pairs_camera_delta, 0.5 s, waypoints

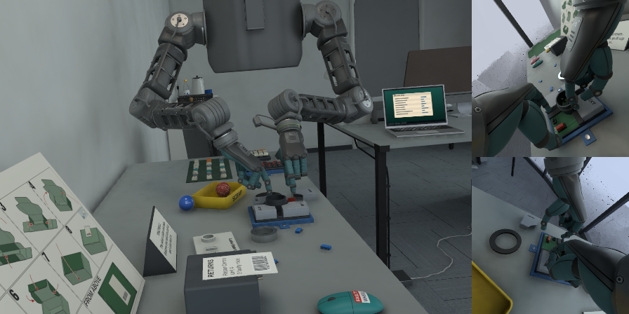R 23 95 1152, -11 96 25, 97 16 -19, 0, tips 33 78 94, 29 111 121, 5 40 64, -10 38 59. L 142 72 1160, 8 98 20, -6 -20 98, 33, tips 15 -13 125, 15 -79 125, 6 -43 74, -10 -41 66. Base. Camera 391, -8 -97 -21

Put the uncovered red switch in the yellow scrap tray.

R: position x=-2 y=+13 z=+7 rotation rx=+0.6 ry=-0.4 rz=+3.3 thumb thumb_x=+0 thumb_y=+0 thumb_z=+1 index index_x=-3 index_y=-2 index_z=+1 middle middle_x=+0 middle_y=+0 middle_z=+0 ring ring_x=+0 ring_y=+0 ring_z=+0 | L: position x=+1 y=+14 z=+5 rotation rx=+0.1 ry=+0.0 rz=+0.0 grip=-11 thumb thumb_x=+0 thumb_y=-7 thumb_z=+0 index index_x=+0 index_y=+9 index_z=+0 middle middle_x=+0 middle_y=+0 middle_z=+0 ring ring_x=+0 ring_y=+0 ring_z=+0 | base forward=+0 left=+0 turn_left=+0.0
